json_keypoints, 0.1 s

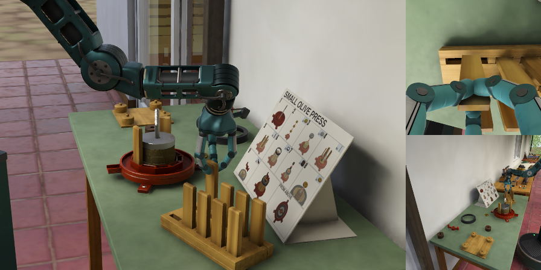R 334 -377 160, 0 0 -100, -78 -63 0, 4, tips 0 -6 149, 6 3 150, -16 9 153. Base. Camera -814 -987 723, 82 46 -35, 50 -87 3
{"arm": {"points": [334.5, -377.2, 279.9, 343.8, -369.6, 159.9, 324.8, -385.0, 159.9], "thumb": [0.0, -6.1, 149.0], "index": [5.8, 3.3, 149.6], "middle": [-16.4, 9.5, 153.3]}, "base": [0.0, 0.0, 0.000]}

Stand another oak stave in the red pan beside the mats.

{"arm": {"points": [369.1, -346.3, 288.3, 391.1, -331.7, 168.3, 346.8, -361.1, 168.3], "thumb": [0.0, 17.5, 131.5], "index": [-25.0, -14.7, 119.5], "middle": [25.1, -14.8, 118.3]}}
